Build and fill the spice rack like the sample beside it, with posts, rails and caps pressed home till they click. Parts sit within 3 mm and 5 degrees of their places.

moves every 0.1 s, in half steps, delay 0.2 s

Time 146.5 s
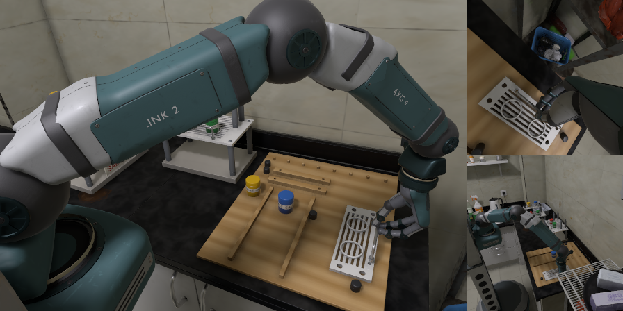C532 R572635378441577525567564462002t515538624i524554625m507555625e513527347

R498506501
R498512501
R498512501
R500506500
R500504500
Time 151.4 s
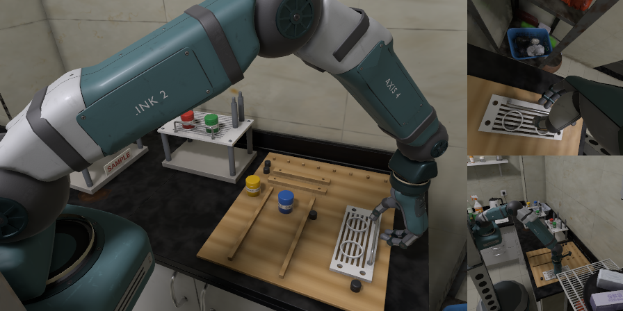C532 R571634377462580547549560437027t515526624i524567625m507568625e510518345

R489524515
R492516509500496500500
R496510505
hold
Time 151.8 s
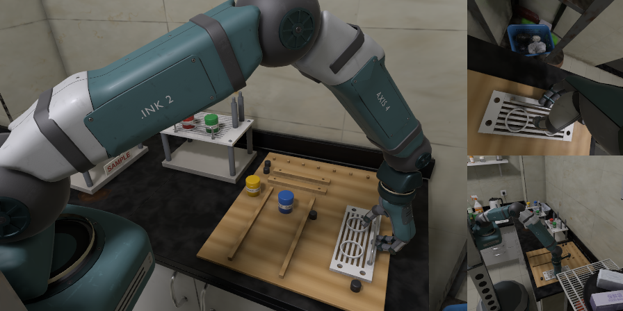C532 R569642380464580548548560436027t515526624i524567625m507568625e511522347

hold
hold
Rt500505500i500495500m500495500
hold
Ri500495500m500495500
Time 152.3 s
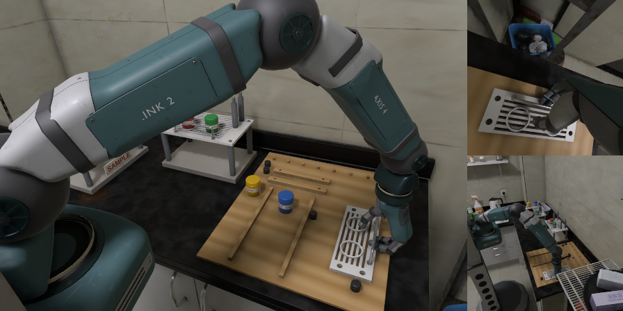C532 R568643381463580547549560437026t515526624i524567625m507568625e511523348

Rt500504500i500495500m500495500
Ri500495500m500495500
Rt500504500i500495500m500495500
Rt500504500i500494500m500495500
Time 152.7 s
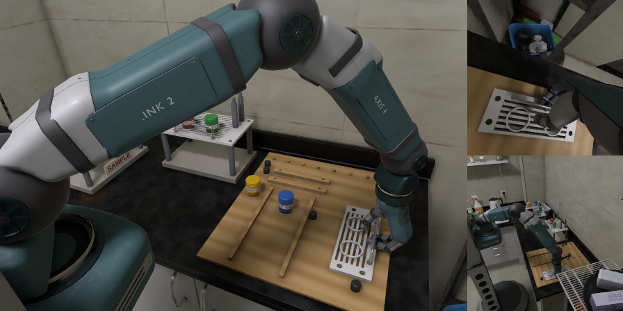C532 R568643381463580547549560437014t515532624i524560626m507561625e511523348

Rt500504500i500494500m500495500
Rt500504500i499494500m500495500
Rt500504500m500495500
Rt500504500
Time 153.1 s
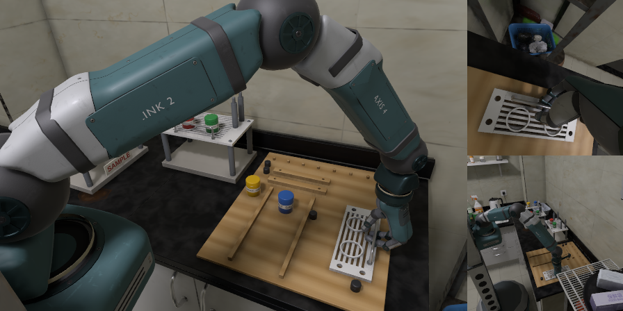C532 R568643381463580548549560437002t515536624i524553626m507554625e511523348

Rt500504500
Rt500502500
Rt500504499i500497499m499498499
Rt500505498
hold
Rt500503499i499496499m500497499
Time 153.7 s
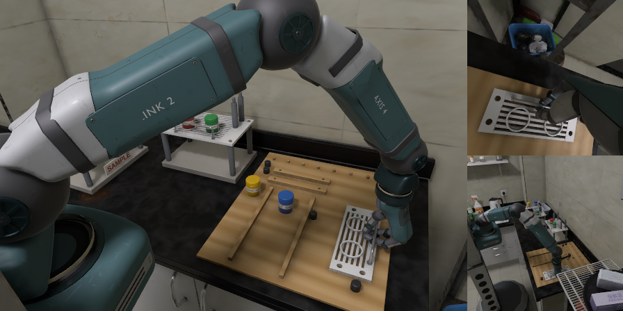C532 R568643381463580548549560437000t516540625i524551626m506550626e511523348

R498496501i499498499m500498499
R496490501i499496499m500497499
R493480500
R491472501t501505498i499497499m500497499
R485464506t500504499i499497499m500498499
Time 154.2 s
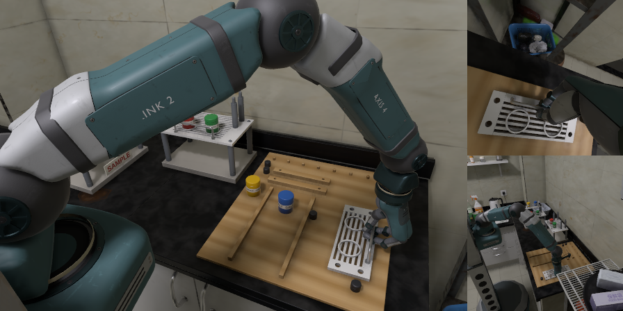C532 R568642381463580548549560437000t515540624i524548625m506549625e510522348

R474460512
R471450514m500498499
R478436511500498500500t501505498i499496499m500497499
R485422513500490500500t501506498
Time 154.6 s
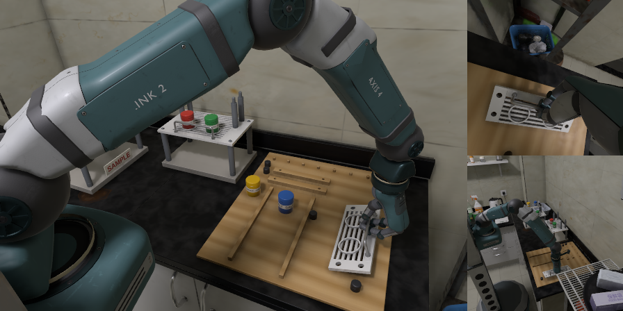C532 R564636382463580548549560437000t515540624i524549625m506549625e507515348

R483414520500476500500
R476418535500460500500
R470432544500448500500
R468448551500442500500
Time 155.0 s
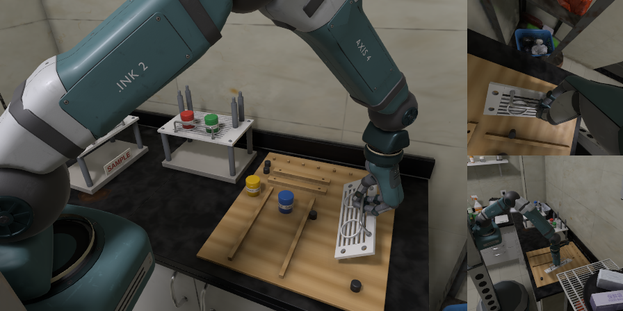C532 R560621385460580545554560441000t515540624i524549625m507548626e501505348

R466458552500440500500
R466466552500440500500
R467472549500442497500
R465476550500442497500
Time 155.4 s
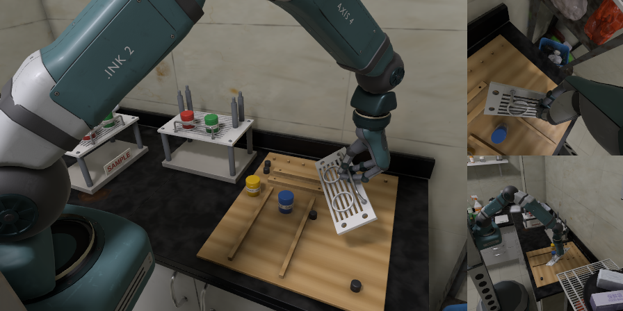C532 R553609394446580526573560467000t515540624i524549625m507548626e495500351

R463476552499442498500
R463476552499442498500
R465476550499440498500
R464476549499440498500
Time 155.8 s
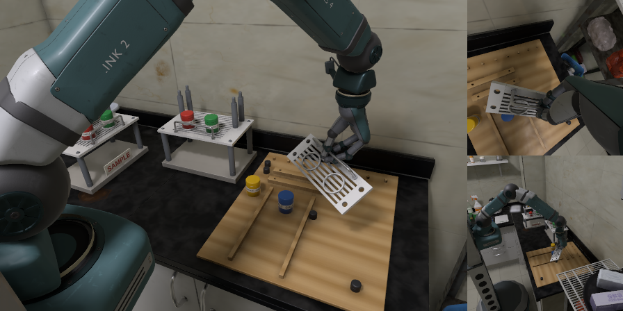C532 R546603404441581502581559500000t515540624i524549625m507548626e490499356

R462476550500442497500
R461476551500442497500
R462474550500442497500
R461476548499440498500
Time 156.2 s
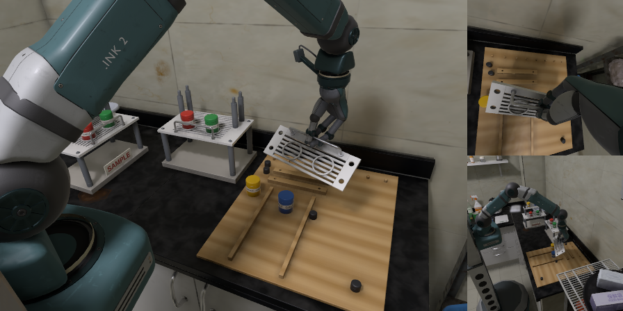C532 R539599412446582480576558530000t515540624i524549625m507548626e486498361

R461476548499440498500
R461476548500442497500
R458476548500442497500
R457476546499442498500
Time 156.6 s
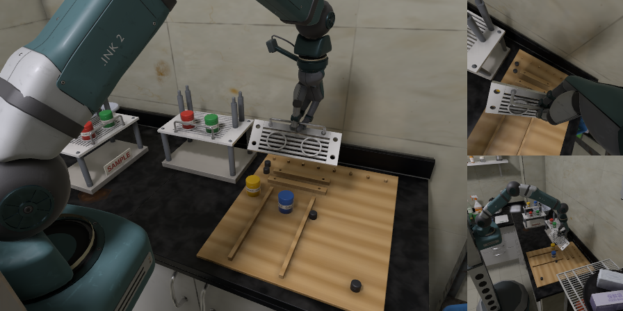C532 R531594423463582457554557562000t515540624i524549625m507548626e482498366

R460476547499442498500
R469482535500454497500
R483490517
R495496504500494500500
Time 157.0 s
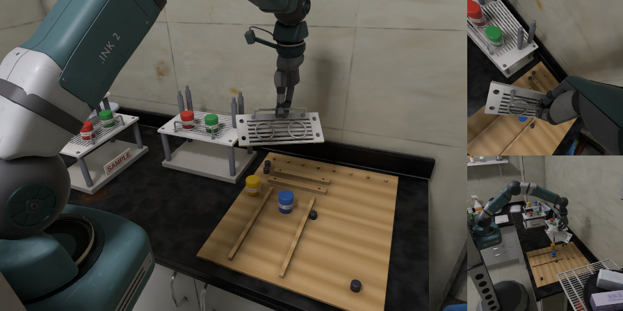C532 R524589431482583446529556578000t515540624i524549625m507548626e477499371

hold
hold
R498498504500498500500
R483490517500478500500
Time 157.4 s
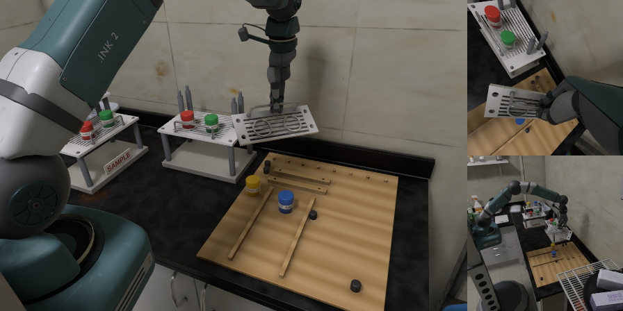C532 R521588435492583445516556581000t515540624i524549625m507548626e475499372

R468482534500454497500
R459476545500442497500
R457474546500440497500
R458476544500442497500
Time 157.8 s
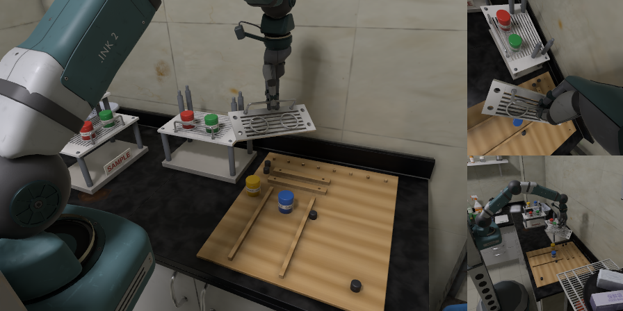C532 R519586438501583444504556583000t515540624i524549625m507548626e473499373

R459476542500442497500
R458474544499442496500
R458474544499442496500
R458476544499440496500
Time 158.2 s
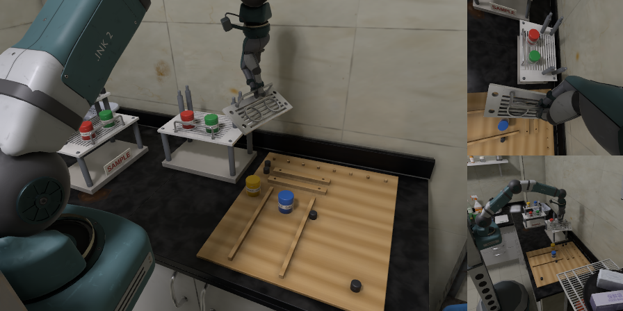C532 R511581448527582450470556577000t515540624i524549625m507548626e468500377

R459476542499440496500
R459476542499442496500
R459476542499442496500
R459474542499442496500
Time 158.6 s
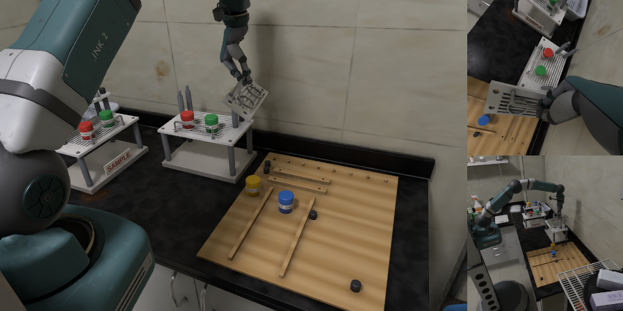C532 R503576457548581466442558558000t515540624i524549625m507548626e463501381

R461474541501442494500
R461476541501442494500
R459476542501440494500
R460474544499440496500
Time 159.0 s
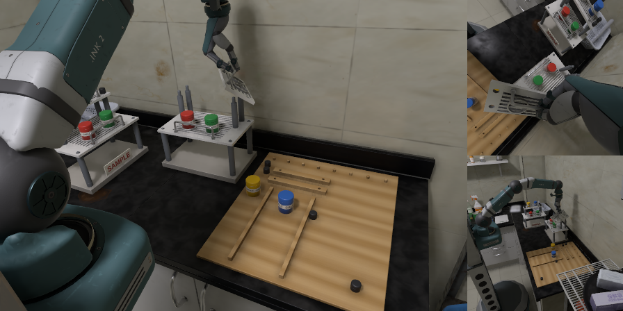C532 R495570467560579489426560530000t515540624i524549625m507548626e459503384

R460476544499442496500
R465482543501444494500
R467488544501446494500
R471498541501450494500
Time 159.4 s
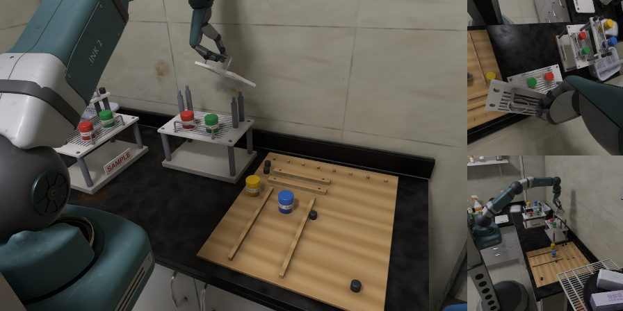C532 R487565477562577515422563496000t515540624i524549625m507548626e455507388

R474512542501456494500
R480526537500466497500
R487534529500476497500
R494536522502486499500
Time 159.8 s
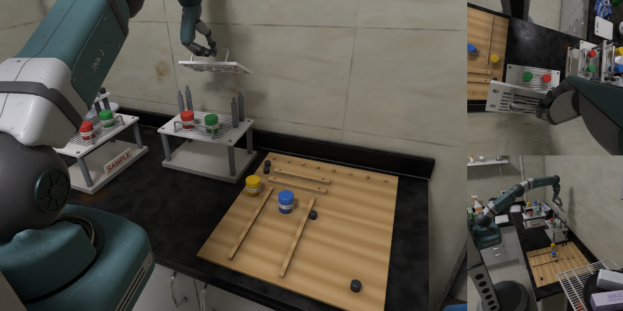C532 R480565487555575537431566470000t515540624i524549625m507548626e452514393

R498530514502492499500
R500522507
R501514504
R500506503
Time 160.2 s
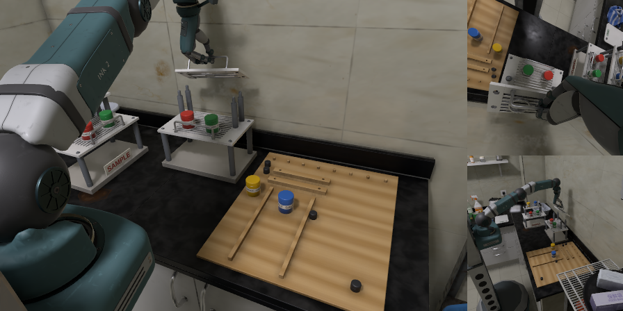C532 R478572492551574544436567462000t515540624i524549625m507548626e452522396

hold
hold
hold
hold
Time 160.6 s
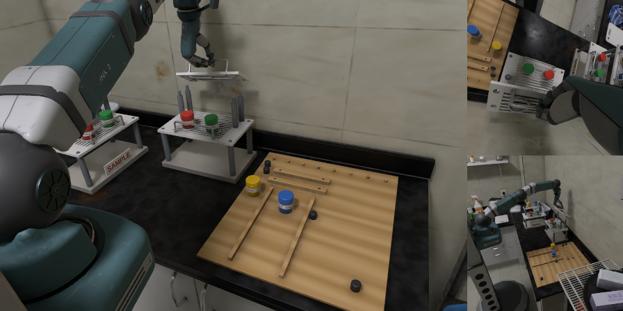C532 R478574493551574544436567461000t515540624i524549625m507548626e452523397

hold
hold
hold
hold
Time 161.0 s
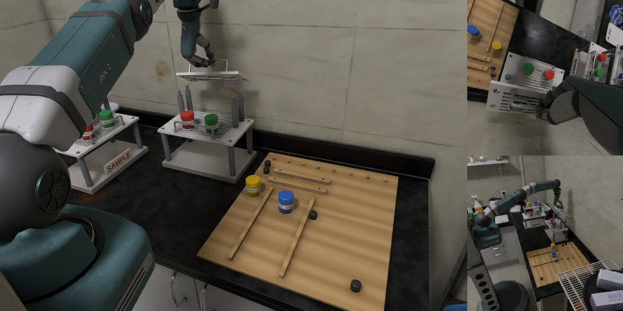C532 R478574493551574544436567461000t515540624i524549625m507548626e451523397

hold
hold
hold
hold
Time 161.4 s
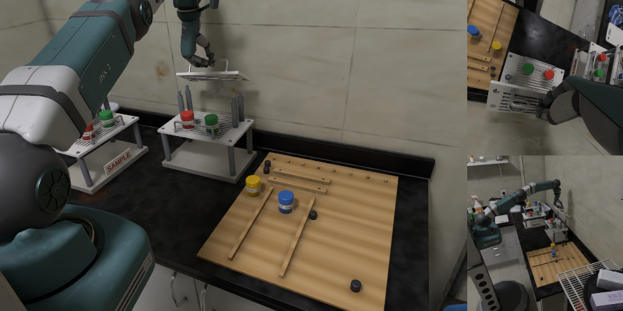C532 R478574493551574544436567461000t515540624i524549625m507548626e452523397

hold
hold
hold
hold
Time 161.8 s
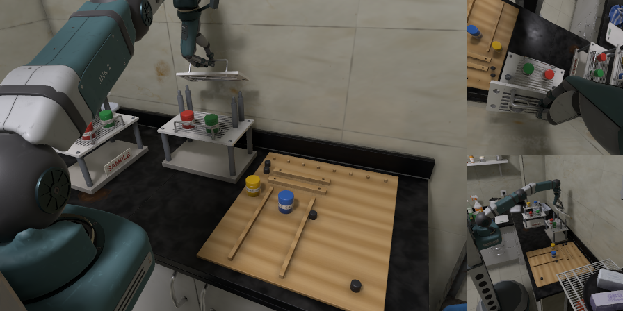C532 R478574493551574544436567461000t515540624i524549625m507548626e452523397

hold
hold
hold
R498498497
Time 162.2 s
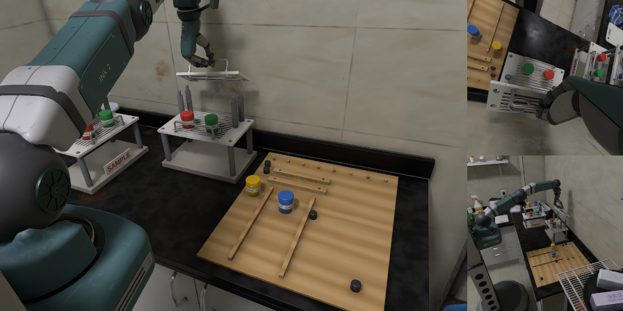C532 R478574493551574544436567461000t515540624i524549625m507548626e452523397

R494498492
R490498490500502500500
R489498488
R488500487498502501500
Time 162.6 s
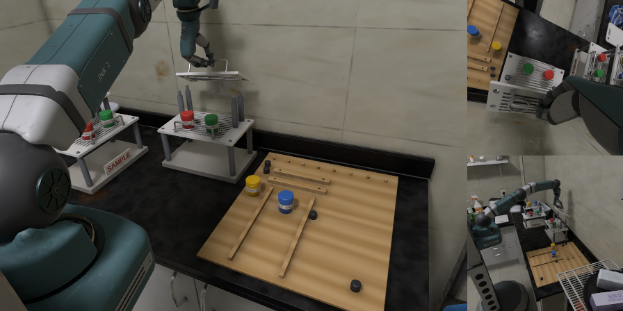C532 R478574493551574544436567461000t515540624i524549625m507548626e451521396

R488502487
R490500490
R494500495500502500500
hold
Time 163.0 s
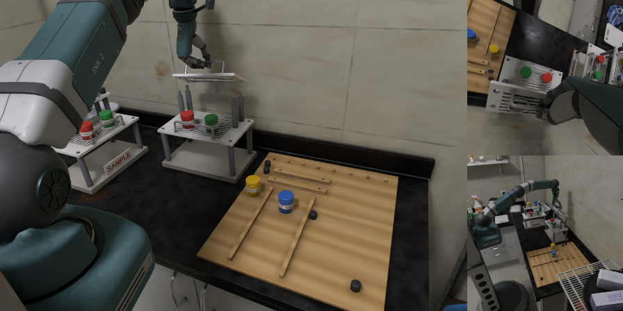C532 R476574490551574543436566462000t515540624i524549625m507548626e450516394

R499502498
R499502498
R499504498
R500506500
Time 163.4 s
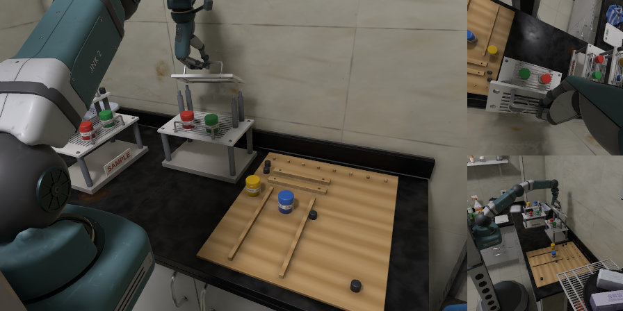C532 R475574489551574543435566463000t515540624i524549625m507548626e449514393

R500508500
R500508500
R500506500
R501506502
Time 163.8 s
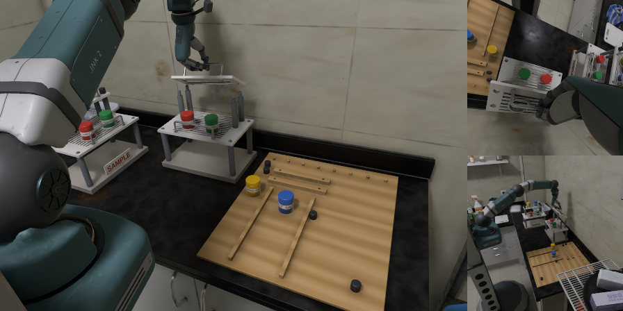C532 R475575489551574543435566463000t515540624i524549625m507548626e449514393

R501506502
R501506502
R500504500
hold
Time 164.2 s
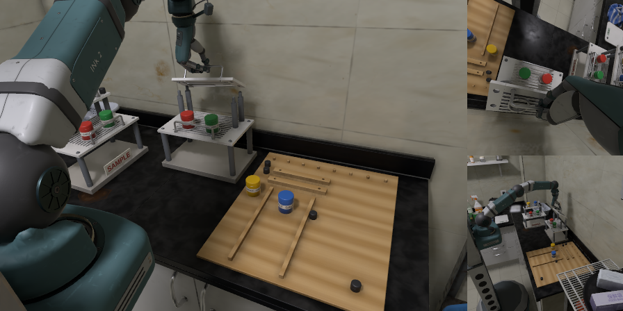C532 R475577490551574543435566463000t515540624i524549625m507548626e450515393

hold
hold
R503502498494500502500
R506506495487498502500
